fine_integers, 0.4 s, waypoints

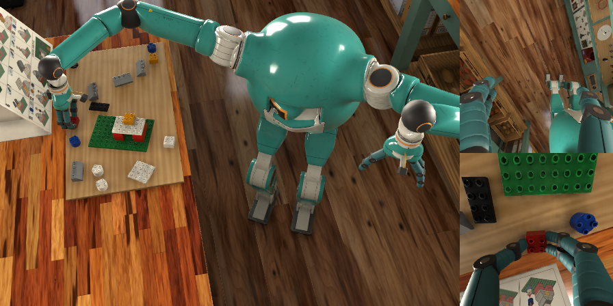R 318 -701 835, 4 1 -100, 98 19 4, 25, tips 0 -21 144, 12 21 146, -12 21 146. L 371 296 1032, 1 0 -100, 0 -100 0, 126, tips 0 75 145, 12 -74 147, -12 -74 147. Base. Camera 1152 112 2158, -53 -17 -83, -29 96 -1
31771,-70108,83505,19898,24006,531,2532,0,-2129,14434,1151,2121,14587,-1152,2106,14594,37077,29616,103230,31412,-13,99,12610,0,7513,14545,1152,-7403,14656,-1151,-7403,14656,0,0,0

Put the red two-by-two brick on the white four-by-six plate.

31777,-69541,87428,19922,23850,608,1094,0,412,13278,1152,-40,13790,-1152,-56,13796,37114,29589,103238,31417,6,-4,12610,0,7514,14545,1151,-7403,14656,-1152,-7403,14656,12,14,-2
